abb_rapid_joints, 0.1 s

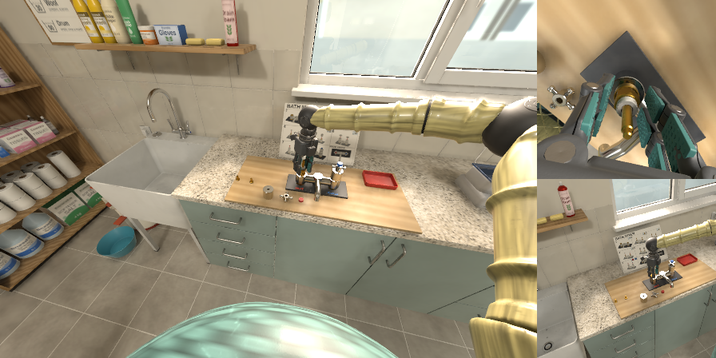R joints 110 27 66 94 -73 -76 -150, 785 -37 114, 0 -1 -100, 51 -86 1, 41. Torso joints 656. Base. Camera 133 13 612, 74 12 -66, 16 -99 0
MoveAbsJ [110.4,26.7,66.2,93.5,-72.5,-75.5,-149.9], vmax, fine, tool0;
g_MoveTo 41.0;
Set_torso [655.9];
Set_base [0.0,0.0,0.0];

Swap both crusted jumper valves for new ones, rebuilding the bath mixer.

MoveAbsJ [110.4,26.6,66.2,93.4,-72.4,-75.6,-149.8], vmax, fine, tool0;
g_MoveTo 47.5;
